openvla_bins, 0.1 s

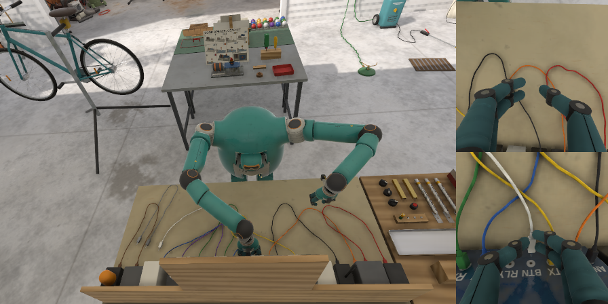R 102 463 1094, 17 72 68, 98 -15 -9, 5, tips 0 -12 145, 12 9 146, -12 11 147. L 430 232 1146, 5 49 87, 100 -2 -5, 22, tips 0 20 146, 12 -18 147, -12 -19 146. Base. Camera 2038, -10 -67 -74

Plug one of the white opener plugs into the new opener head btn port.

128 130 125 128 127 129 0 128 128 128 128 128 128 128 128 128 128 128 128 128 128 128 44 128 128 128 128 128 128 128 128 128 128 128 128
